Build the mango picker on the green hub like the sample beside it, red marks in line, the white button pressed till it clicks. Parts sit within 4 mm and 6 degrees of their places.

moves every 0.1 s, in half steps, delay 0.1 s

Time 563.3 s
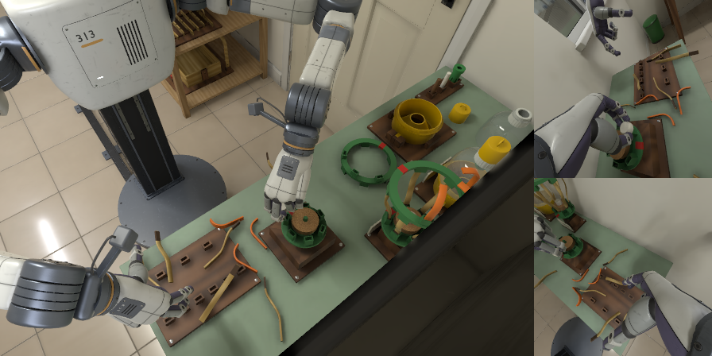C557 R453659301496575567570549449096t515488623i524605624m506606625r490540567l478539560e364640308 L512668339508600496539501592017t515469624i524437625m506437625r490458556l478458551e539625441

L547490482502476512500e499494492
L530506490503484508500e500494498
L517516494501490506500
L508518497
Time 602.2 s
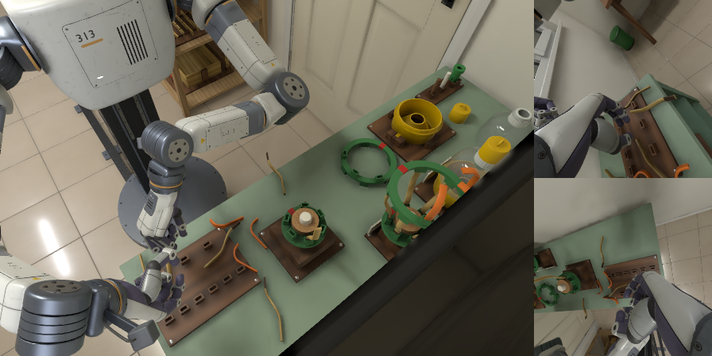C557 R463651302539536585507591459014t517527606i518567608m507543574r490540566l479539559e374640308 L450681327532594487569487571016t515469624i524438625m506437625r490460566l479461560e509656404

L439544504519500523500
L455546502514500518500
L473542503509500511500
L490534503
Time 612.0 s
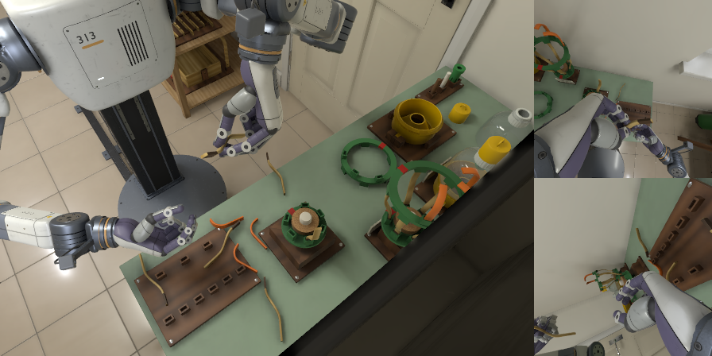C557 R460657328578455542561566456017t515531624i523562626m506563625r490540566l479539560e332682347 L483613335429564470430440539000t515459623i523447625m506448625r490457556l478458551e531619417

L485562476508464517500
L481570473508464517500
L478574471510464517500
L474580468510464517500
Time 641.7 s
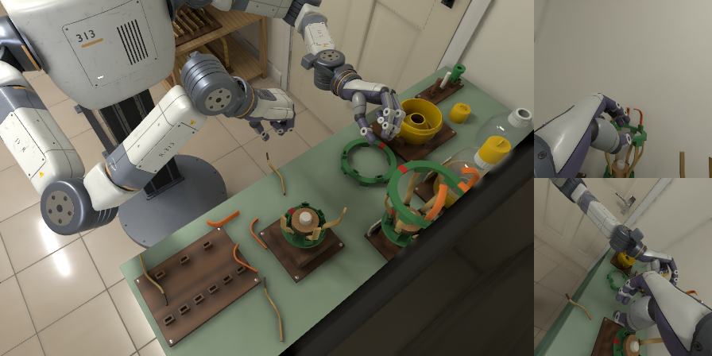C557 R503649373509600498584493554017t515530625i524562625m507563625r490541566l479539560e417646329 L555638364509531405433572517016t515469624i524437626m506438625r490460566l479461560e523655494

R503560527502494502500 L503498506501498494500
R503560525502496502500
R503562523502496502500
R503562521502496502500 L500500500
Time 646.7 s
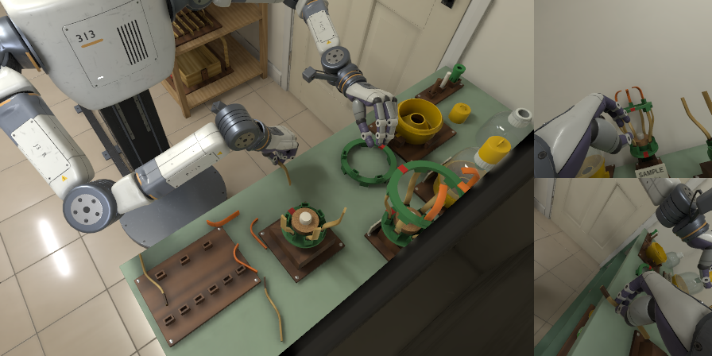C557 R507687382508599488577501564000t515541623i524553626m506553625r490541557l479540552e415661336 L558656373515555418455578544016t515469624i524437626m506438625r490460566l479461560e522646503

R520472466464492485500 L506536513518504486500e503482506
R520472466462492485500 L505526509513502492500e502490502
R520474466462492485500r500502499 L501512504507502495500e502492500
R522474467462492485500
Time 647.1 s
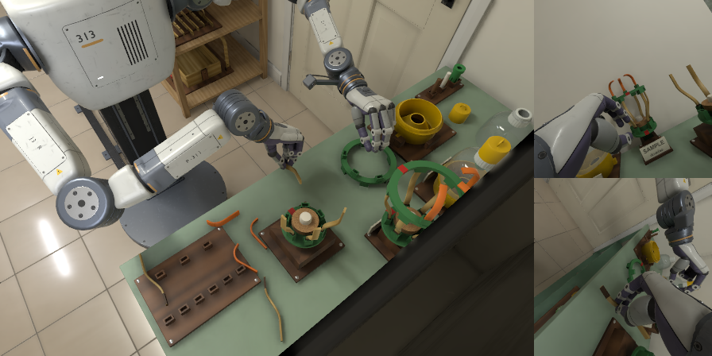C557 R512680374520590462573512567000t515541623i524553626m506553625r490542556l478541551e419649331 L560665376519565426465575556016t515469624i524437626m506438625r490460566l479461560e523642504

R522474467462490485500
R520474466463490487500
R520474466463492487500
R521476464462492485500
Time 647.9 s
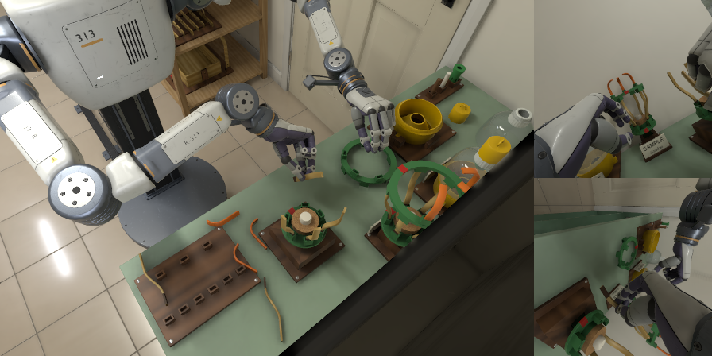C557 R521669359541554427570533563000t515541623i524553626m506553625r490543556l478541551e421639329 L560665376519565426465575557016t515469624i524437626m506438625r490460566l479461560e523642504

R521476464461492487500e499492496
R521476462463492487500
R521478462464492485500
R521480462464492485500
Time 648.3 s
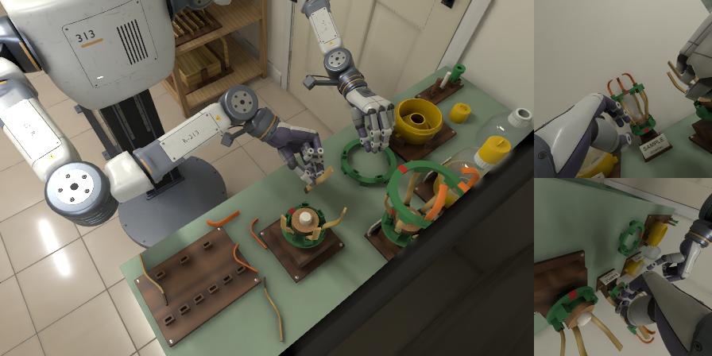C557 R525664352548533419570541558000t515541623i524553626m506553625r490543556l478541551e421637328 L560665376519565426465575557016t515469624i524437626m506438625r490460566l479461560e523642504

R518488466467492488500
R515496474473492491500t509550461m497472480
R512506481481494493500
R507516489489498495500
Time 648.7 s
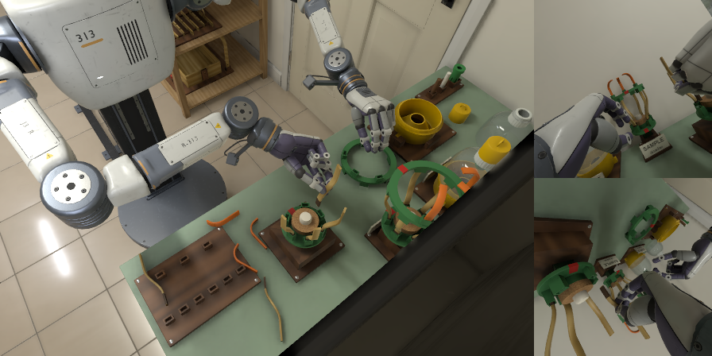C557 R529660345555508417571548552000t515541623i524553626m506553625r490543556l478541551e420636327 L560665376519565426465575557016t515469624i524437626m506438625r490460566l479461560e523642504

R503518494494500497500
R500516500
hold
R500504500
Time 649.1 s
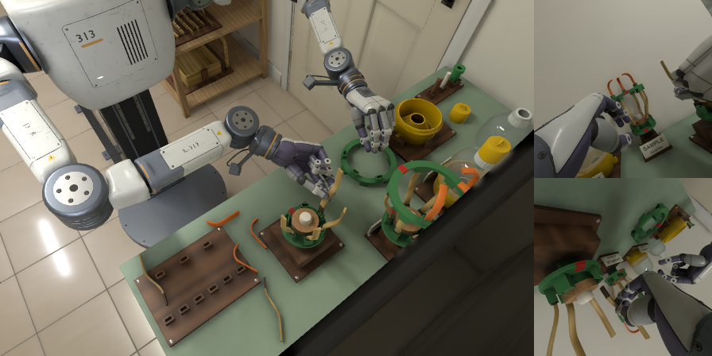C557 R530663344555504417572549550000t515541623i524553626m506553625r490543556l478541551e420638327 L560665376519565426465575557016t515469624i524437626m506438625r490460566l479461560e523642504

hold
hold
R500500500502498500500
R500502500
R500502500504496501500
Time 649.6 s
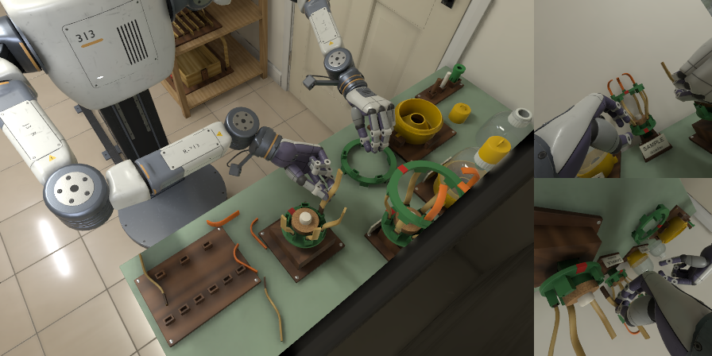C557 R530664344556504417571549550000t515541623i524553626m506553625r490543556l478541551e420638327 L560665376519565426465575557016t515469624i524437626m506438625r490460566l479461560e523642504

R502504498506496501500
R502504498508496501500
R500506498
R500508500
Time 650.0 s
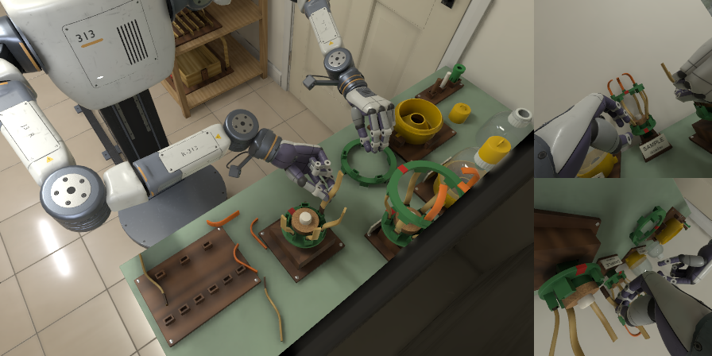C557 R530664344558508419570547554000t515541623i524553626m506553625r490543556l478541551e418639326 L560665376519565426465575557016t515469624i524437626m506438625r490460566l479461560e523642504

R500510500
R500510500
R500510500
R500510500
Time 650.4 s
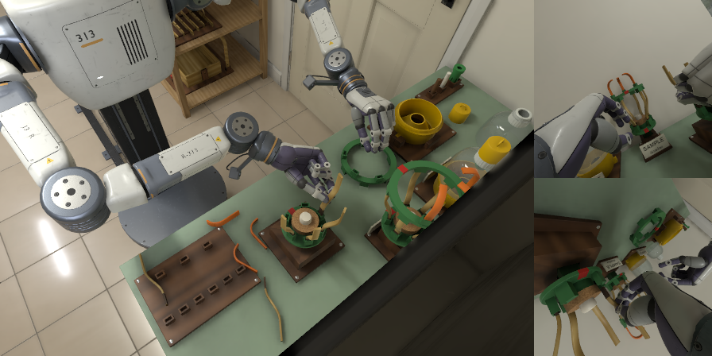C557 R530666344558508419570547555000t515541623i524553625m506553625r490543556l478541551e418639327 L560665376519565426465575557016t515469624i524437626m506438625r490460566l479461560e523642504

R500512500
R500512500
R500512500
R500512500
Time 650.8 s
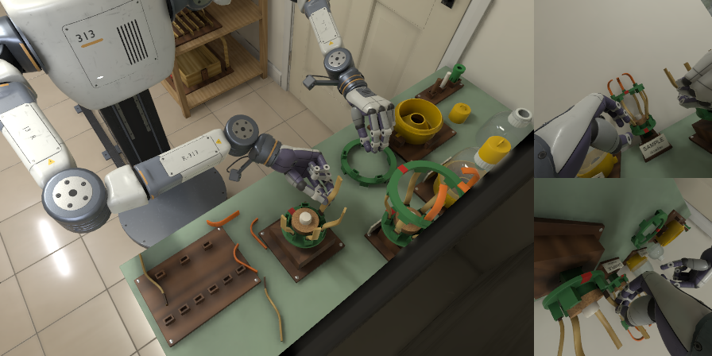C557 R530668344558508419570547554000t515541623i524553625m506553625r490543556l478541551e418641327 L560665376519565426465575557016t515469624i524437626m506438625r490460566l479461560e523642504

R500512500
R500510500
R500506500
R500504500t509549462i491469481m497472479
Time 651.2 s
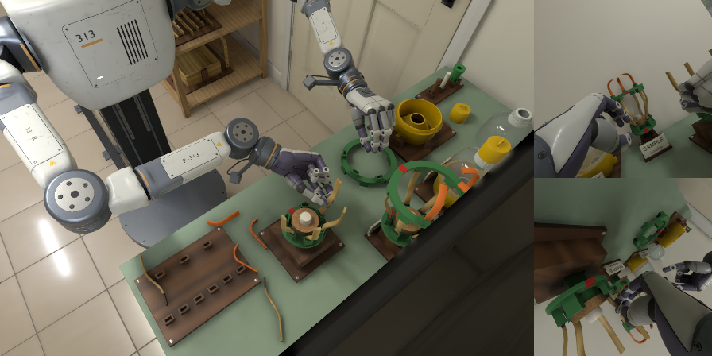C557 R530671344558508419570547554000t515541623i524553625m506553625r490543556l478541551e418642327 L560665376519565426465575557016t515469624i524437626m506438625r490460566l479461560e523642504

hold
hold
Rt504529485i495483492m499484491
Rt500501500i499500500m500499500
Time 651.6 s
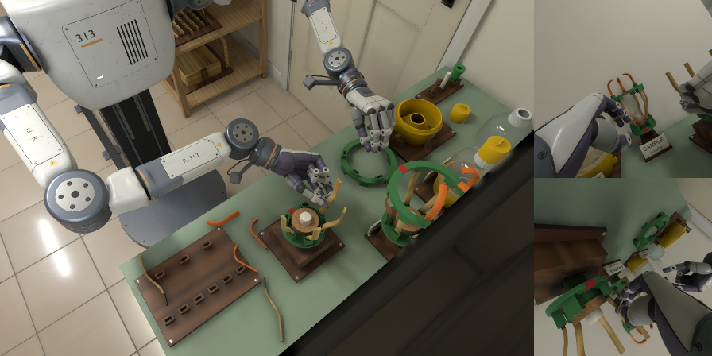C557 R530671344558508419570547555000t515541624i524553626m506553625r490543556l478541551e418643327 L560665376519565426466575557016t515469624i524437626m506438625r490460566l479461560e523642504

Rt500498500i499503500m500502500
Rt500497499i498505500m501504500
Rt501491499i499510499m501510499r500499502l500499502
Rm501511500r500496504l501497503
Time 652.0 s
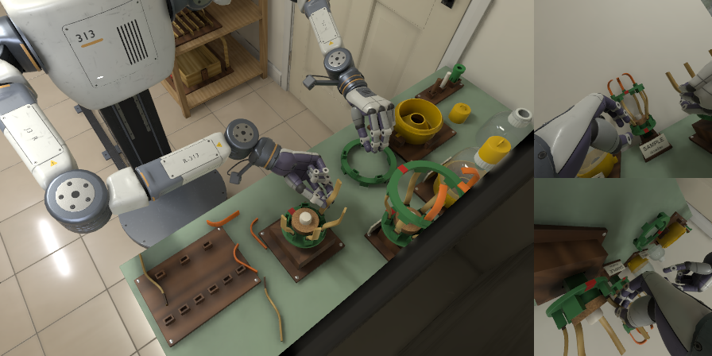C557 R530671344558508419570547554003t514537624i524555626m506555625r490543556l478541551e418643327 L560665376519565426465575557016t515469624i524437626m506438625r490460566l479461560e523642504

Rt500494501i500505500m500505500r500499505l500498505
Rt500499501r500499503l500499503
Rr500501505l500500502
Rl501500502
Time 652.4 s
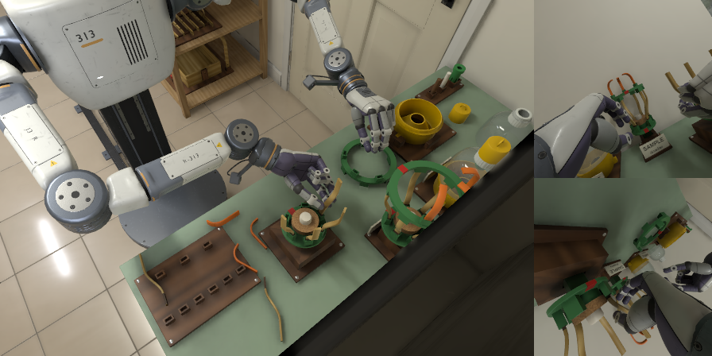C557 R530671344558508419570547554018t515530624i524563625m506563625r490541561l478539556e418643327 L560665376519565426465575557016t515469624i524437626m506438625r490460566l479461560e523642504

hold
Rr500500502
R498500504l500500502
R495500507r500499501
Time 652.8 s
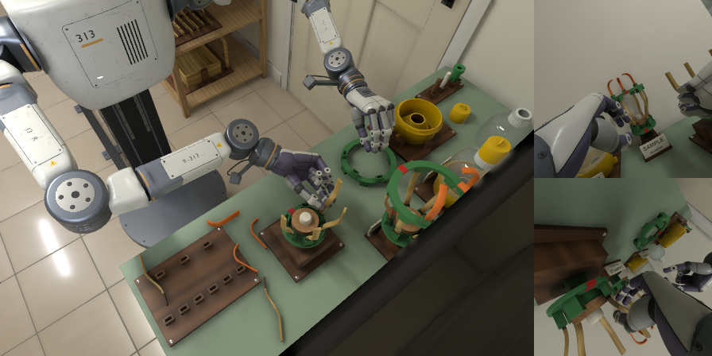C557 R530671344558508419570547554017t515531624i524563625m506563625r490541564l479539557e418643327 L560665376519565426465575557016t515469624i524437626m506438625r490460566l479461560e523642504

R490494515r500499501
R486484518l500500501
R482464518504500501500
R480442512510500499500e494468483
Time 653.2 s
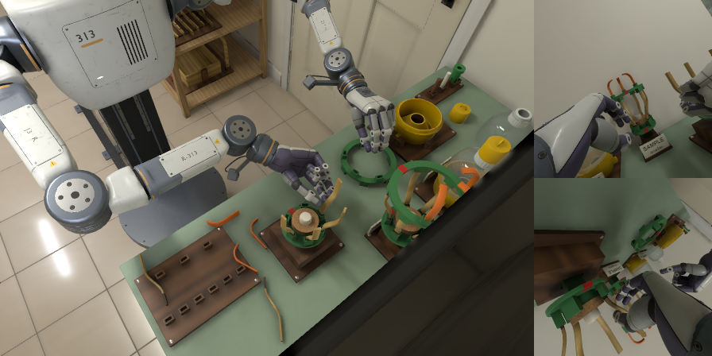C557 R529670346558508419570547555017t515531624i524563625m506563625r490540566l479539559e418642327 L560665376519565426465575557016t515469624i524437626m506438625r490460566l479461560e523642504

R482420502518502498500e491454477
R483402490527504495500
R483390478533506494500
R480384469535506494500
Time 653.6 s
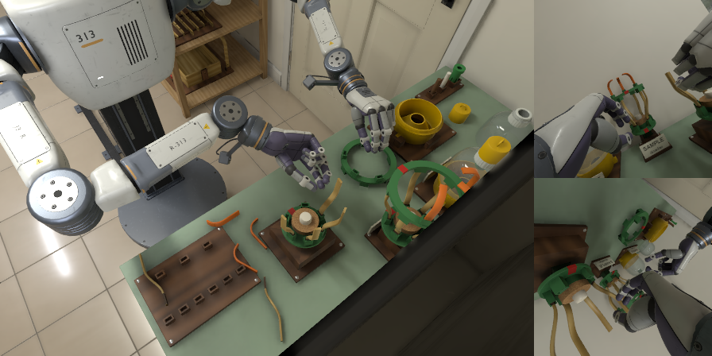C557 R524653346557519420571537559017t515531624i524563625m506563625r490540566l478539559e414633322 L560665376519565426465575557016t515469624i524437626m506438625r490460566l479461560e523642504

R478388465535506494500
R475400460535508494500
R473418456537510495500
R474442454538510499500
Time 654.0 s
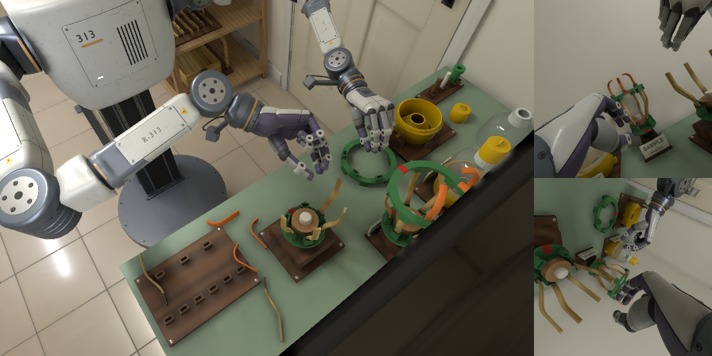C557 R520632339554536424575519563017t515531624i524563625m506563625r490540566l478539559e408625317 L560665376519565426466575557016t515469624i524437626m506438625r490460566l479461560e523642504

R474464452538510501500
R474480452538512503500
R472492452538512503500
R472496452540512503500
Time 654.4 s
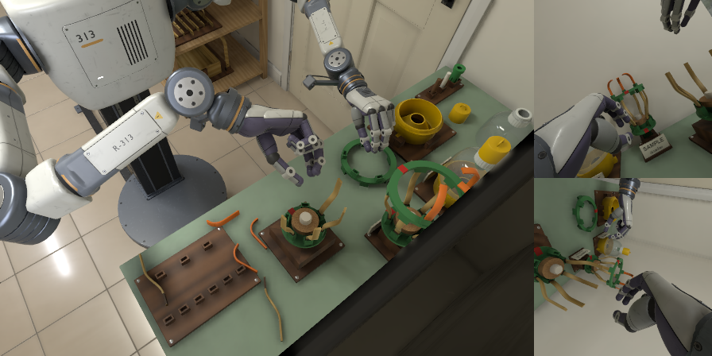C557 R515627332550553431579505561017t515531624i524563625m506563625r490540566l478539559e404624314 L560665376519565426465575557016t515469624i524437626m506438625r490460566l479461560e523642504

R472500452540512503500
R472504450540512503500e469508488
R474518454540512505500e471512490
R476534455539512507500e473522492
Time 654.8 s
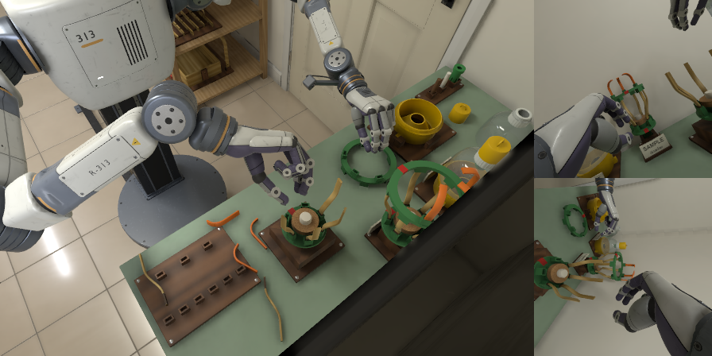C557 R508627322543573446584489552017t515531624i524563625m506563625r490540566l478539559e396627311 L560665376519565426466575557016t515469624i524437626m506438625r490460566l479461560e523642504

R479556459537514509500e474530495
R482578463535514512500
R484596468534514514500
R486610470534514518500
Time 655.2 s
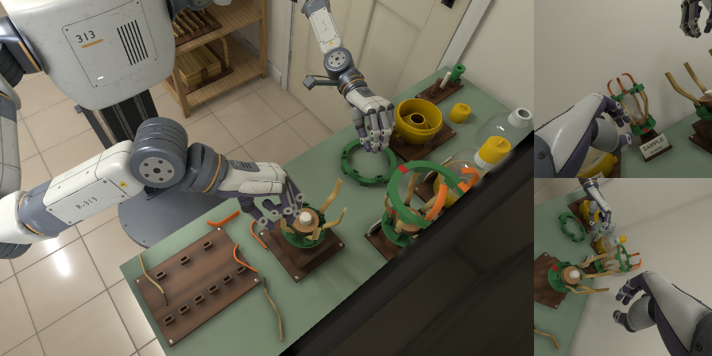C557 R504640315533587464590483541017t515531624i524563625m506563625r490540566l478539559e392634310 L560665376519565426465575557016t515469624i524437626m506438625r490460566l479461560e523642504

R489604474530512516500
R494586483525510513500
R496570487519510512500
R495562489515510510500
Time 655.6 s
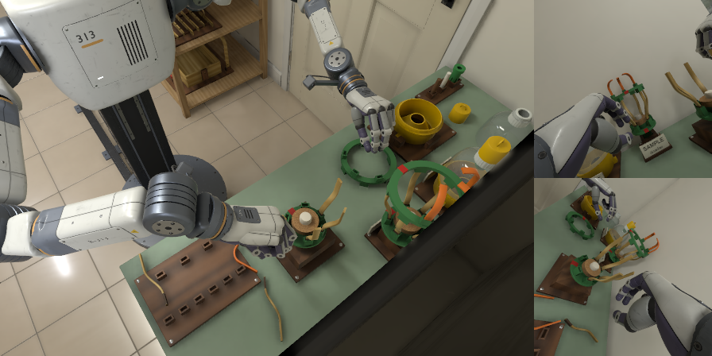C557 R501658311522595478594485531017t515531624i524563625m506563625r490540566l478539559e391640312 L560665376519565426465575557016t515469624i524437626m506438625r490460566l479461560e523642504

R496574487517510512500
R494598483522514515500
R494610481524514517500
R494606483522514515500
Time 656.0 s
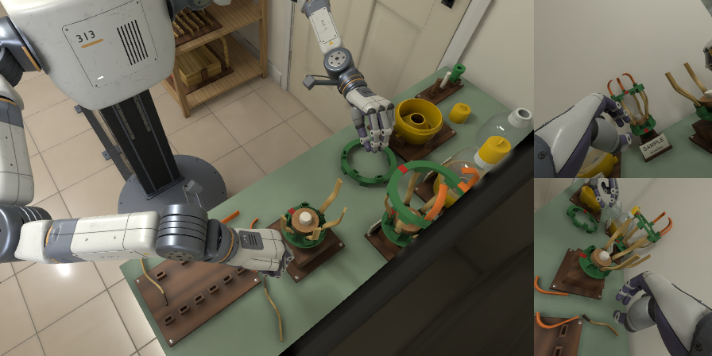C557 R500673309513599489597490522017t515531624i524563625m506563625r490540566l478539559e392646314 L560665376519565426465575557016t515469624i524437626m506438625r490460566l479461560e523642504

R497586490515510510500e508522513
R499566496507506505500
R498546498504502502500
R500530500
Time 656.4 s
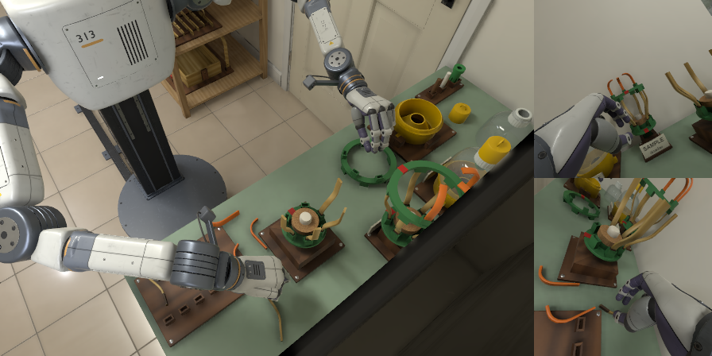C557 R499693307504600501599496514017t515531624i524563625m506563625r490540566l478539559e393652317 L560665376519565426466575557016t515469624i524437626m506438625r490460566l479461560e523642504

R500514500
R500506500
hold
hold
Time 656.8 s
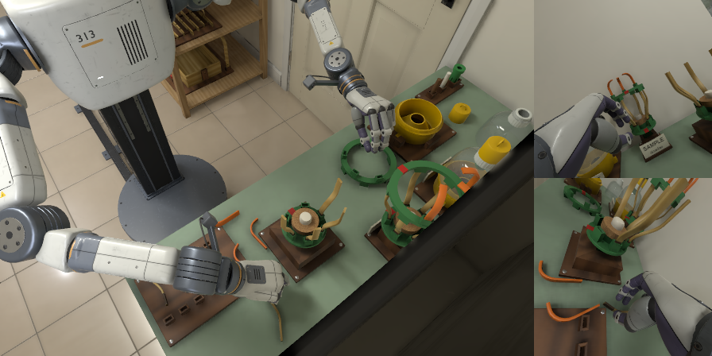C557 R499695307504600501599496514017t515531624i524563625m506563625r490540566l478539559e394653318 L560665376519565426465575557016t515469624i524437626m506438625r490460566l479461560e523642504

hold
R500506500
R500512500498500502500
R502520500
R502524500
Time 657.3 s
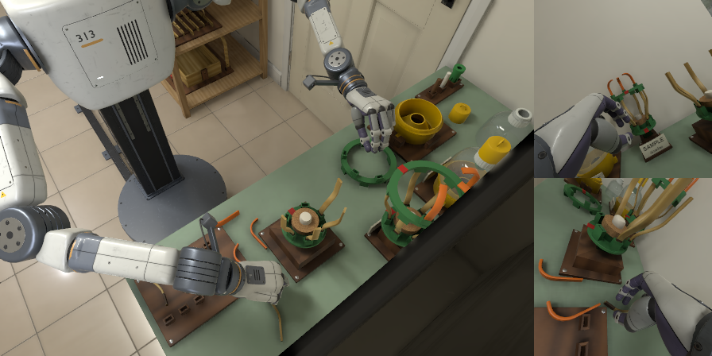C557 R499697307504600501599496514017t515531624i524563625m506563625r490540566l478539559e394653318 L560665376519565426465575557016t515469624i524437626m506438625r490460566l479461560e523642504

R500524500
R500520500
R500514500
R500512500
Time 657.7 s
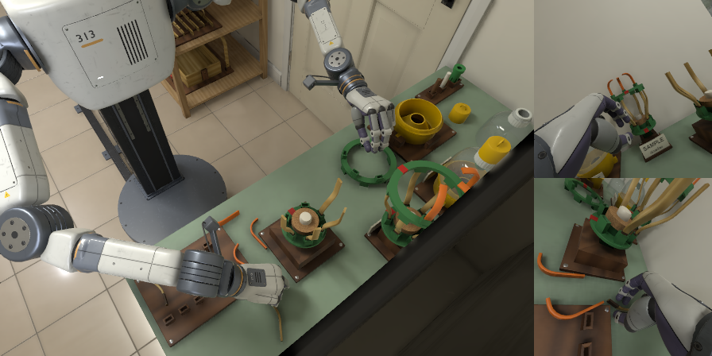C557 R499701307503600500599497514017t515531624i524563625m506563625r490540566l478539559e394655319 L560665376519565426465575557016t515469624i524437626m506438625r490460566l479461560e523642504

hold
hold
Rt500505500i500495500m500496500
hold
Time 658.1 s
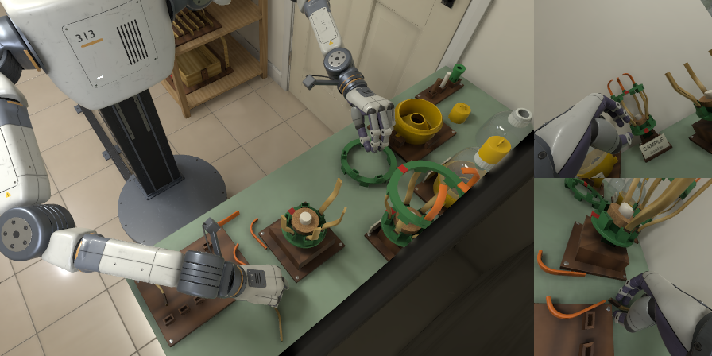C557 R499702307503600500599497514016t515531624i524562625m506562625r490540566l478539559e394655319 L560665376519565426466575557016t515469624i524437626m506438625r490460566l479461560e523642504

Ri500495500m500496500
Rt500505500i499495500m500496500
Rt500505500i500495500m500496500
Rt500505500i500494500m500496500
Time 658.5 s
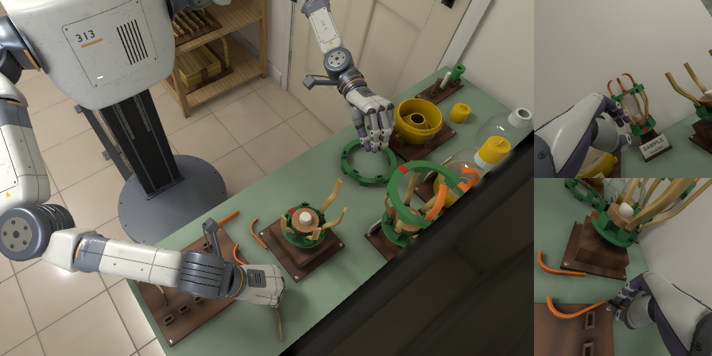C557 R499702307503600500599497514007t515535625i524556626m506557625r490540566l478539559e394655319 L560665376519565426466575557016t515469624i524437626m506438625r490460566l479461560e523642504

Rt500506499m500495500
R502504500t500502499i500499499m500495500
Rt501514495i498494497m500495497
Rt504536482i495483492m499486491r500500498l501501498
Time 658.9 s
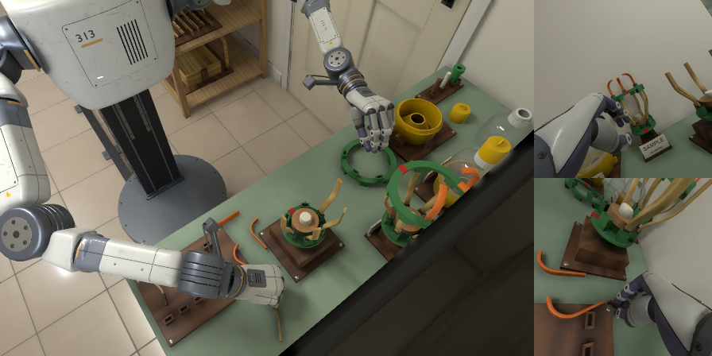C557 R499702307503600500599497514002t515536625i524553626m506553626r490540566l478539559e394655319 L560665376519565426465575557016t515469624i524437626m506438625r490460566l479461560e523642504

Rt509552463i492474485m498478483r500500497
Rt510554458i492471483m497475482l501501497
Ri492471482m497475482r500500497
Rt510552459r500500497l500500498
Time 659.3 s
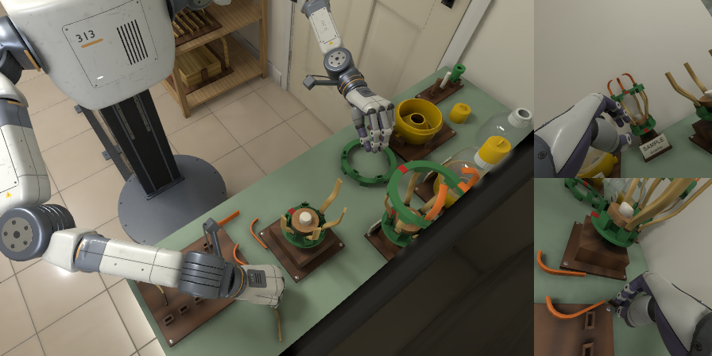C557 R499702307503600500599497514000t515540624i524552625m506553624r490540563l479540557e394655319 L560665376519565426465575557016t515469624i524437626m506438625r490460566l479461560e523642504

Rl500500498
Rr500500497l500500498
hold
Ri492470482r500501497l500501498
R500498500 L496500498500502500500m500499500
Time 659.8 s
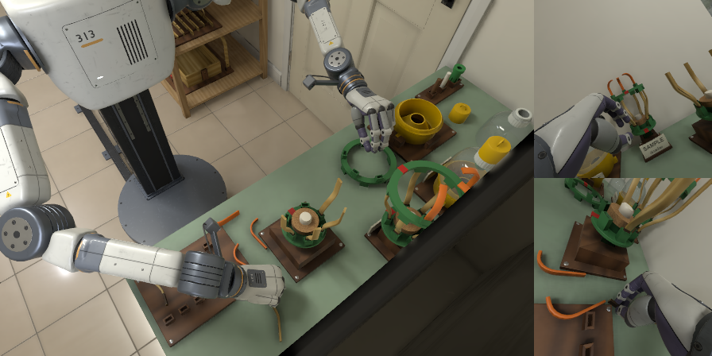C557 R499702307503600500599497514000t514540623i524552625m506553624r490540559l479540554e394655320 L560665376519565426466575557016t515469624i524437626m506438625r490460566l479461560e523642504

R500494500 L487498490501506496500
R500482500m498474481r499501498l500501498 L472494480501510492500
R500464498 L457492472504516486500
R498452500502504500500 L446490465505520480500
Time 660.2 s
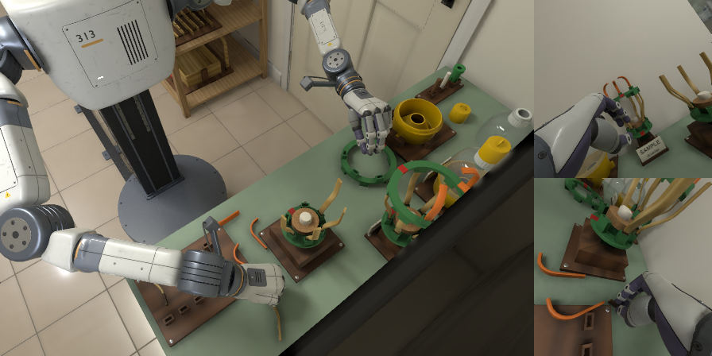C557 R499700307503600500599497514000t514540623i523552626m506553624r490541557l478541552e394655319 L556665374518564425471576559017t515469624i524437626m506437625r490460566l479461560e523642504

R496448501508508503500 L439488460505524474500
R494452503515512506500t511551460i492470481r500502499 L437488460504526470500
R494462503521516507500 L440490464504526468500
R491476505525520509500 L444492467504526466500
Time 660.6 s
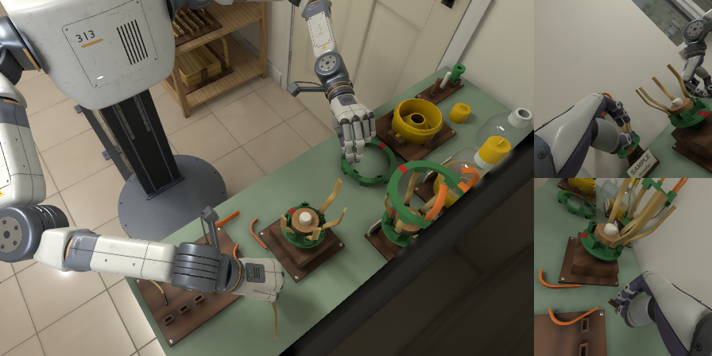C557 R498690307501600507600498508000t515540623i523552626m506553624r490543556l478542551e394651317 L544663366517564425495577564017t515469624i524437626m506437625r490460566l479461560e526642499

R489482507529522510500 L446490469502526466500
R487486506531524512500 L447490471502524466500
R487488504531526512500 L451492474502524468500
R487488504531526512500 L453492476500522466500
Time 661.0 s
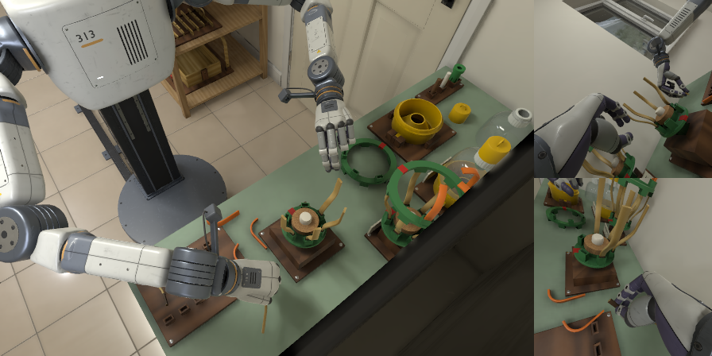C557 R495687309497596527600505493000t515540623i524552626m506553624r490543556l478542551e394650317 L533661360519561423523573564017t515469624i524437626m506437625r490460566l479461560e528644495

R487486504531524512500 L454494478500522466500
R487486504530524514500 L454492480498522466500e503518478
R489486505528526514500 L456492480498522466500e501522476
R489486505528526514500 L458496481498522466500e501522476
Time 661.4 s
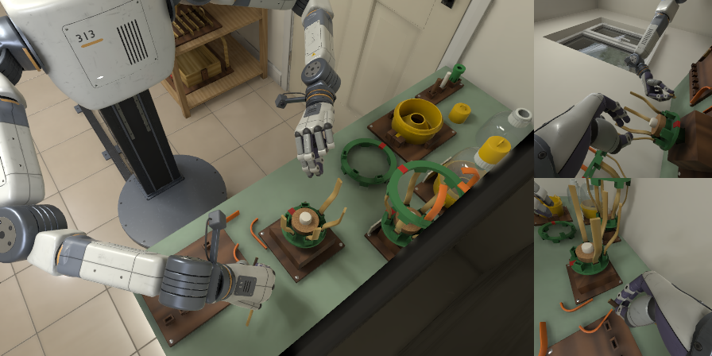C557 R493683311495587549595519476000t515540623i524552626m506553624r490543556l478542551e394650316 L523659355521555419552563557017t515469624i524437626m506437625r490460566l479461560e529647489

R488486502528526514500 L458494483499522464500e503518474
R488486502530524516500 L460494483499520464500
R488484502528524516500e495490493 L462496485496520465500
R490482503528524516500 L464494485496520465500
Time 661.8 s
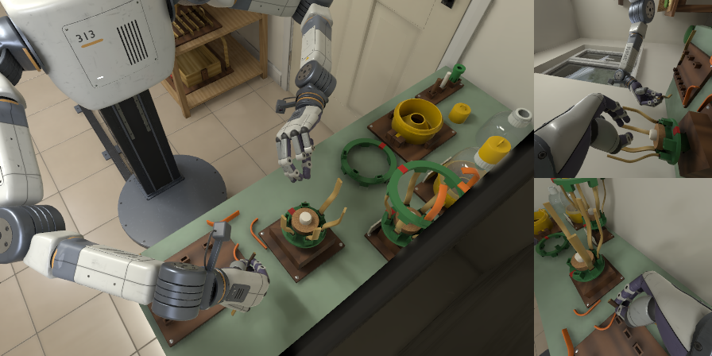C557 R491680313497575566587534465000t515540623i524552626m506553624r490543556l478542551e393649316 L516658352523548415574548547017t515469624i524437626m506437625r490460566l479461560e530649484

R488484500528526516500 L463496487496520465500
R488484500528526516500 L463496487494520465500
R486486500528524516500 L463498487494522465500
R488484500528524518500 L465496488494522465500
